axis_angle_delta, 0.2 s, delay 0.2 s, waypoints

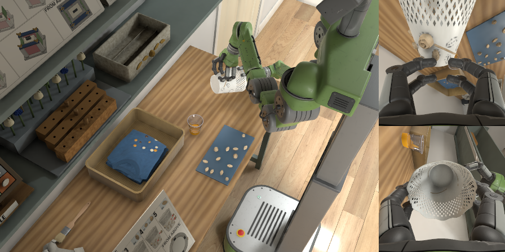R 436 -246 161, 57 81 14, -28 3 96, 112, tips 18 -65 147, 18 63 147, -18 63 147, -18 -62 147. L 486 -152 231, 19 27 -94, -83 55 -1, 19, tips 19 18 131, 18 -17 130, -18 -17 130, -18 17 130. Base. Camera -22 1138 1606, 28 -55 -78, -87 -49 3

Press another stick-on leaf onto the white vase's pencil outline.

right position: 0.1 0.0 0.1; rotation: -0.58 -0.81 -0.07 0.5; gripper: 9.7; thumb: 0.0 3.1 0.3; index: 0.2 -4.1 0.1; middle: 0.2 -3.9 0.1; ring: 0.2 3.6 0.1
left position: 0.1 -0.1 0.1; rotation: 0.79 0.61 -0.06 0.1; gripper: 2.0; thumb: 0.0 0.0 0.0; index: 0.0 -0.1 0.2; ring: 0.0 0.0 0.0
base: 0.0 0.0 0.0
